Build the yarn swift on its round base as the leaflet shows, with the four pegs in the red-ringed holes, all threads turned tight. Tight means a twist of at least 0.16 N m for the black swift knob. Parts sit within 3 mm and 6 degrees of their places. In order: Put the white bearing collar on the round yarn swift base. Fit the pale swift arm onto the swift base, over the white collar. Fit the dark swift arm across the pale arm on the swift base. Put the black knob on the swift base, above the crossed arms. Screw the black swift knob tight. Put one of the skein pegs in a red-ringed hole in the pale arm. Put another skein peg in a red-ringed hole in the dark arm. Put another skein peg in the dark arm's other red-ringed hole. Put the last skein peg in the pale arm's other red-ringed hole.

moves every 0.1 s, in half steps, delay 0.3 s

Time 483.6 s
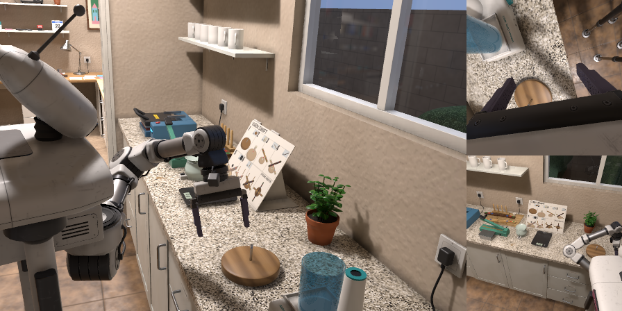C519 R500629482520595475404513474110e425612547

hold
R500494500
R500482500e500482500
R500466500e500466500
R500454500e500456500
R500450500e501454498
R500454500e501456498
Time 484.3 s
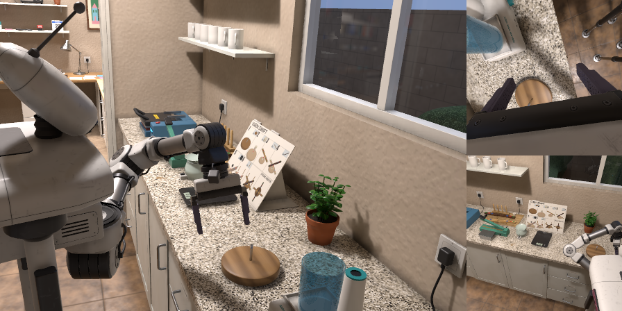C519 R500625482520595475404513474110e425608547

R500460500e500460500
R500462500e500462500
R500464500e500464500
R500472500e499468502
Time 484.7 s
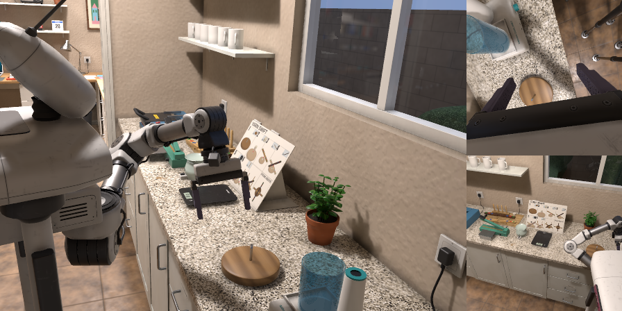C519 R500615482520595475404513474110e426598547

Re498480503
hold
hold
hold
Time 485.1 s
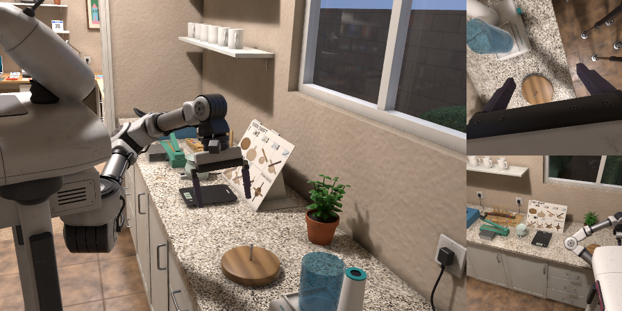C519 R500609482520595475404513474110e425592547

hold
hold
B500501500
B501503500
B502504500
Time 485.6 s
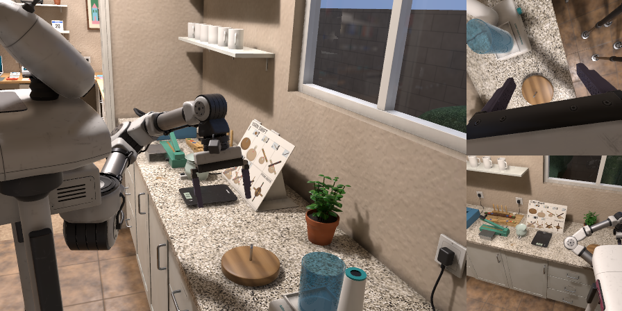C519 R500610482520595475404513474110e425592547

B502506500
B502508500
B503510500
B504512500
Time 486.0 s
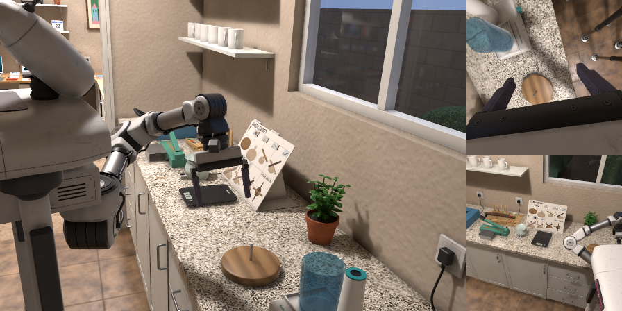C519 R500610484520595475404513474110e425592549

B505514500
B505516500
B506517500
B506518500
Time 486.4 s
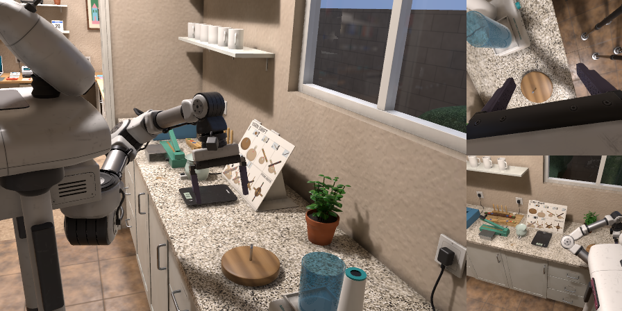C519 R498610489520595475404513474110e423592554

B507520500
B507522500
B508524500
B508526500
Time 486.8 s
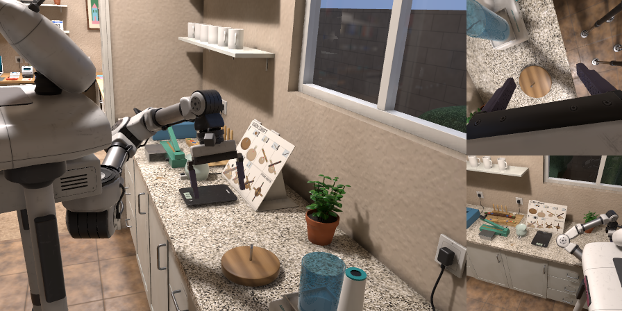C519 R496610497520595475404513474110e421592562

B509527500
B509528500
B510530500
B510531500
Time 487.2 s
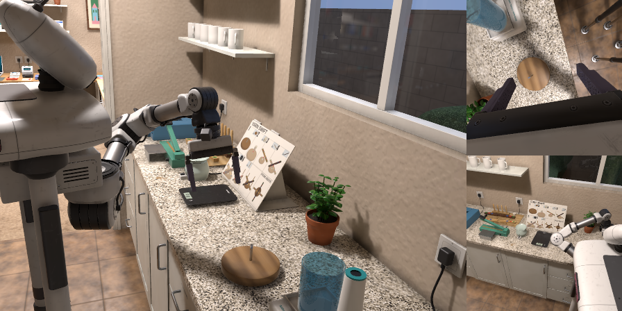C519 R493609508520595475404513474110e418592574

B510532500
B511534500
B512535500
B512536500
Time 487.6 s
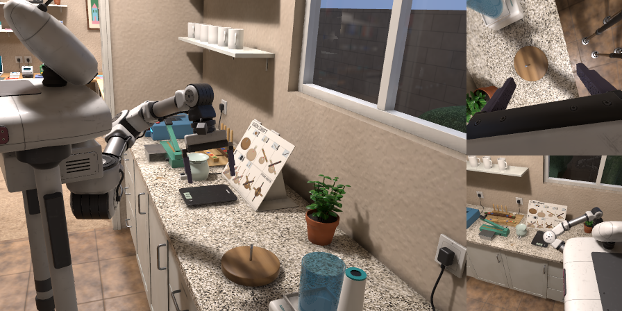C519 R489610522520595475404513474110e414592587

B512537500
B513539500
B513540500
B513541500
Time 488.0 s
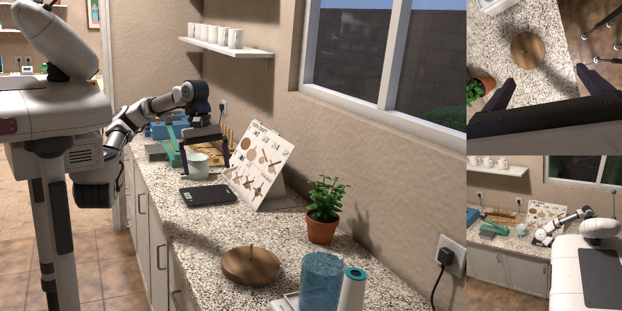C519 R485610538520595475404513474110e410592603

B513541500
B514542500
B514543500
B514544499
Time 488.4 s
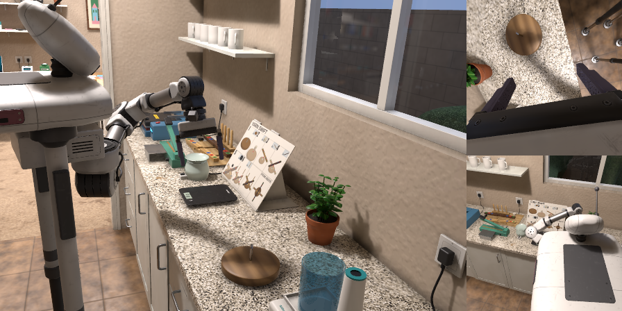C519 R480609556520595475404513474110e405592621

B515544499
B515545500
B515545501
B515546500
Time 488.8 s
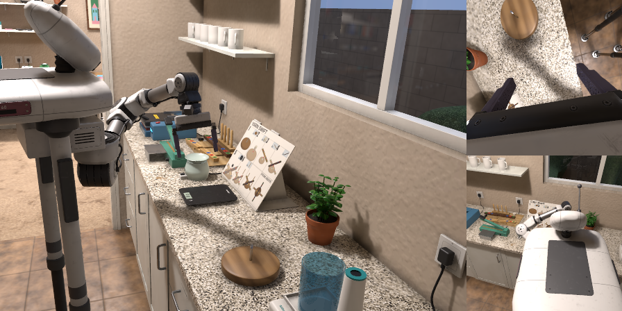C519 R475609575520595475404513474110e400592641

B515546500
B515546500
B515546500
B515547500
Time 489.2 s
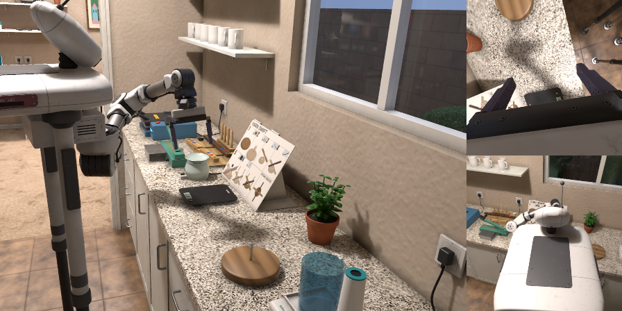C519 R470609596520595475404513474110e395592661

B515547500
B515547500
B516546500
B516546500
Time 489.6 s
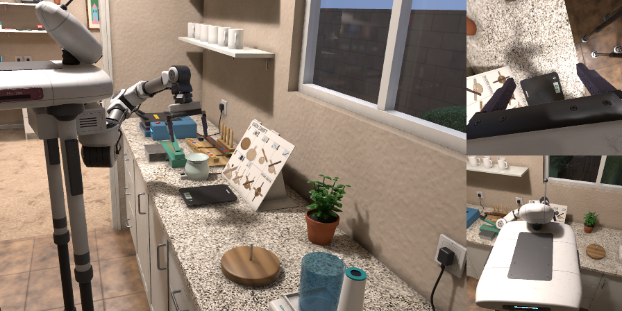C519 R464609616520595475404513474110e389592682

B515546500
B515546500
B515546500
B515545499
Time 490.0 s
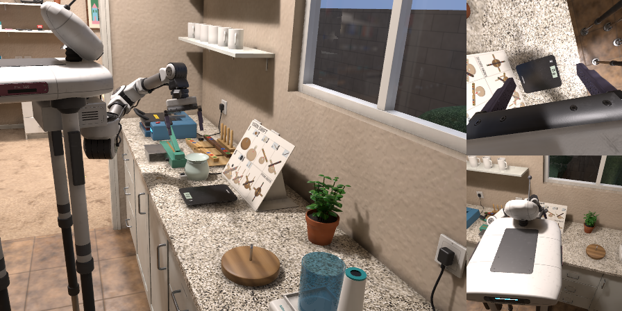C519 R459610637520595475404513474110e384592702

B514544499
B514544500
B514543500
B514542500
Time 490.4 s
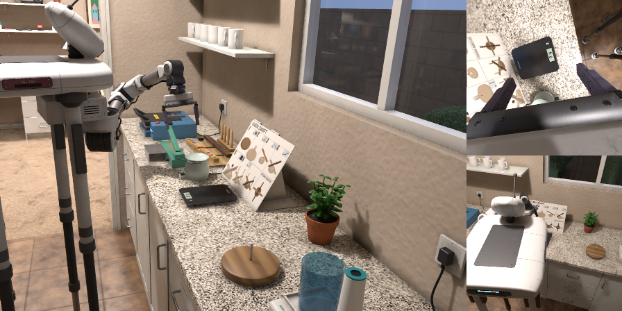C519 R453610657520595475404513474110e379592722

B514542500
B513541500
B513540500
B513539500
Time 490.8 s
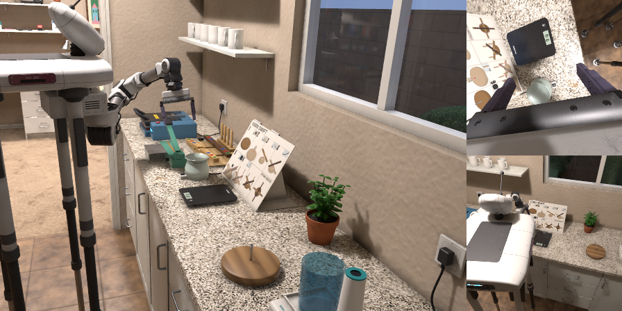C519 R448610676520595475404513474110e373592741

B512538500
B512536500
B512535500
B511534500
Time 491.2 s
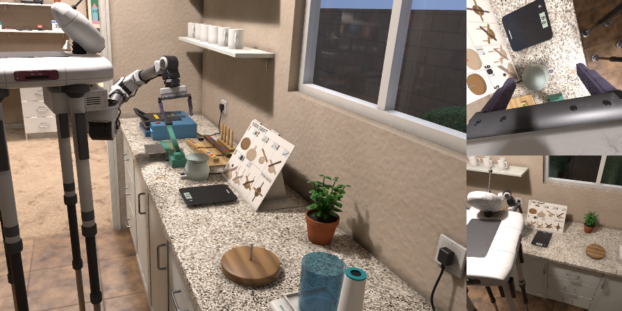C519 R444610693520595475404513474110e369592759

B510533500
B510532500
B510530500
B510529500
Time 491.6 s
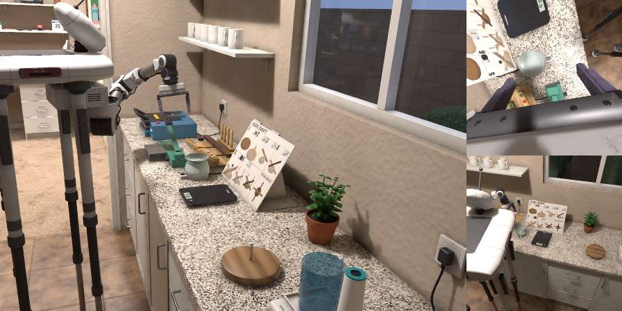C519 R439610709520595475404513474110e365592774

B509527500
B508526500
B508524500
B508522500
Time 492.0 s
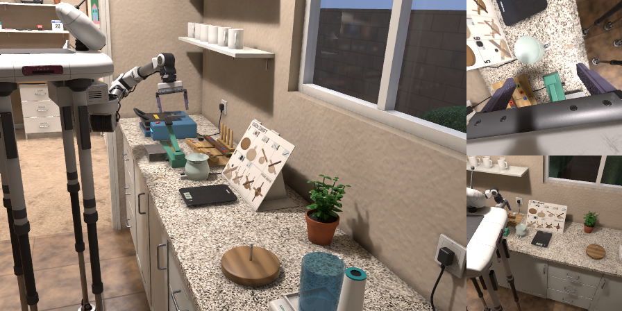C519 R436610722520595475404513474110e361592787

B507521500
B506519500
B505518500
B505516500
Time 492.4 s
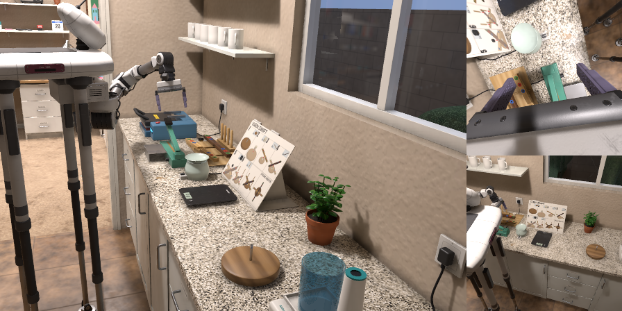C519 R434610732520595475404513474110e359592797

B505514500
B504512500
B503510500
B503509500
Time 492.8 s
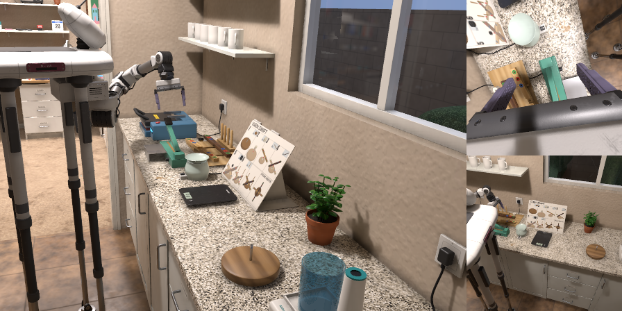C519 R431609739520595475404513474110e357592804

B503507500
B502505500
B501503500
hold
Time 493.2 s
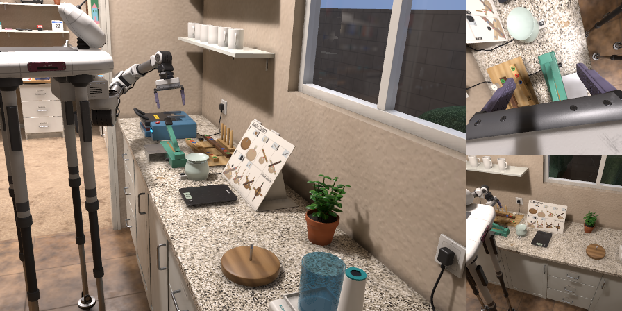C519 R430609743520595475404513474110e356592808

hold
hold
Re491488496
Re470462487
Re456444480
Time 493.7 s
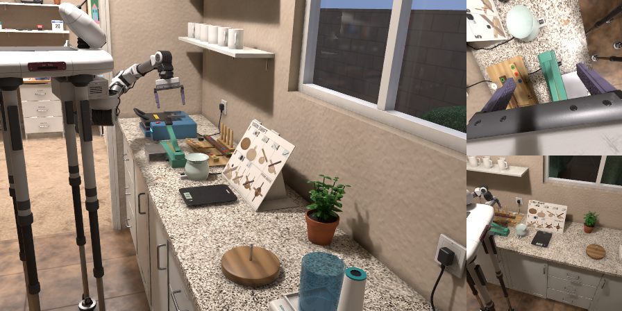C519 R430609744520595475404513474110e355592809

Re453438473
Re453438469
Re460442466
Re474464478
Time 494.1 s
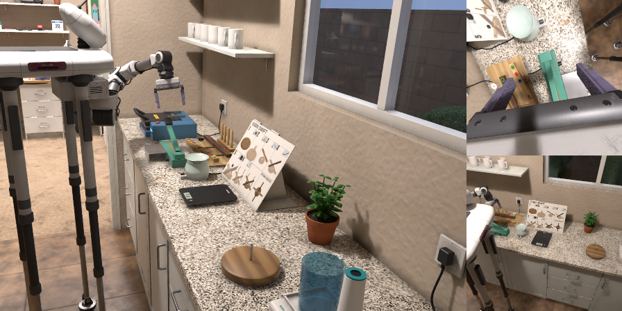C519 R430609744519595475404513474110e347581805

hold
R502500501
hold
hold
